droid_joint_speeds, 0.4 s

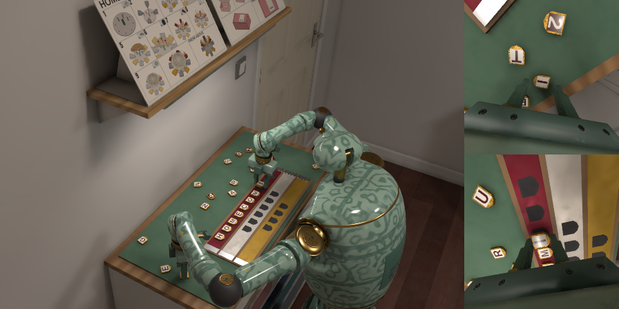R joints 113 32 -96 108 130 -105 12, 487 -114 51, 0 0 -100, -99 -10 0, 34. L joints 130 79 -116 111 129 -108 110, 451 423 46, -1 0 -100, -70 71 1, 51. Torso joints 208. Base. Camera -316 1269 1407, 45 -65 -61, -81 -59 3

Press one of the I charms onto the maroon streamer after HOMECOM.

[-0.10, 0.01, -0.02, 0.02, -0.13, 0.06, -0.02, 0.56, 0.00, 0.00, 0.00, 0.00, 0.00, 0.00, 0.00, 0.54, 0.000, 0.000, 0.000, 0.000]
